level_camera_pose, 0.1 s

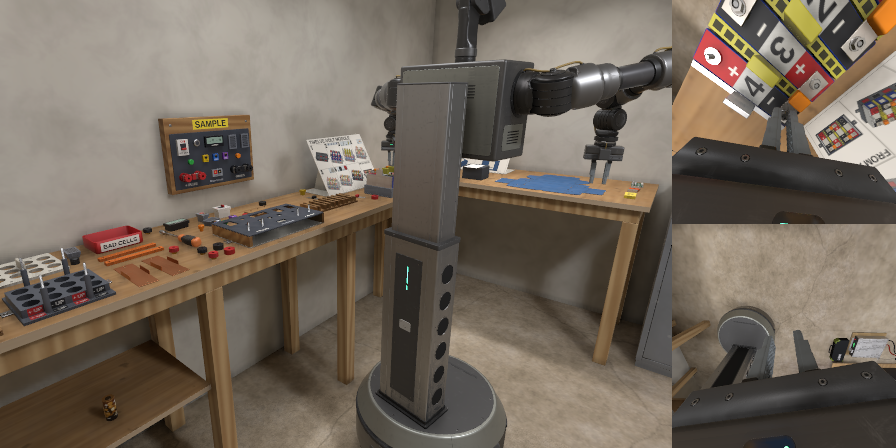R 923 288 1408, 0 100 0, 90 0 -44, 27. L 292 345 2133, 0 100 0, -98 0 20, 9. Base. Camera 1321, 0 30 95, 100 0 0
R731572602500600500590500456027 L573586783500600500402500520009 B500500500

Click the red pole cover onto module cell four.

L573586783500600500422500562000
